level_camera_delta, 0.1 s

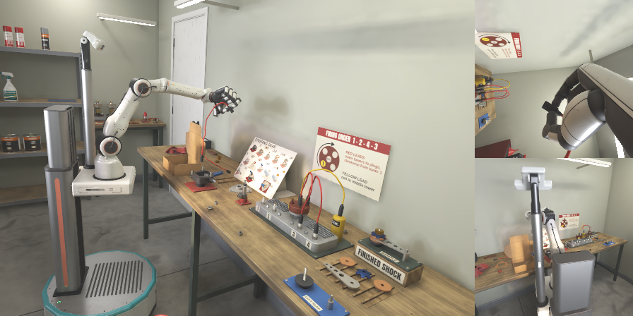R -24 202 1692, 12 38 -92, 83 -55 -11, 3, tips 26 48 154, 26 81 156, 9 64 89, -14 62 79, -31 60 72. Base. Camera 681, 2 27 96, 100 -8 0

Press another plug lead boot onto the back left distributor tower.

R500500499500500500497t500508497i501492496m500500500r500500499l500501499 B523439500
